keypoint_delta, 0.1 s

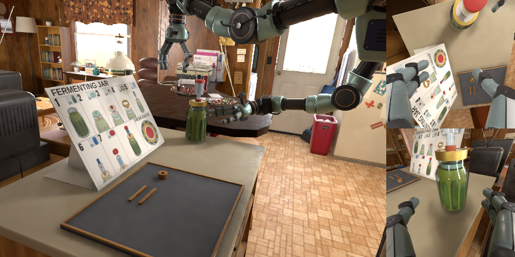R 128 293 1096, -93 23 -29, -30 0 95, 115, tips 0 -67 145, 12 65 147, -12 65 147. L -64 86 993, -2 100 -2, 82 1 -58, 80, tips 0 49 145, 12 -48 147, -12 -48 147. Base. Camera 399, 2 31 95, 100 -6 0

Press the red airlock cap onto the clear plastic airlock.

done
